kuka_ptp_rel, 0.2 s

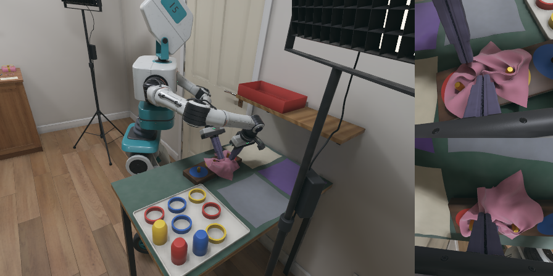R joints 96 60 -112 88 -61 76 81, 431 -294 71, -21 36 -91, -88 -48 1, 1. L joints 60 -7 -88 91 35 -63 39, 381 -260 48, 32 -57 -76, -88 -47 -1, 2. Torso joints 336. Base. Camera 152 -1280 723, 13 87 -48, 99 -10 8

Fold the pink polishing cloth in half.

R: PTP_REL {A1 -0.04, A2 -0.11, A3 0.02, A4 -0.19, A5 0.04, A6 0.03, A7 -0.08}
R: GRIP(0.3)
L: GRIP(0.0)
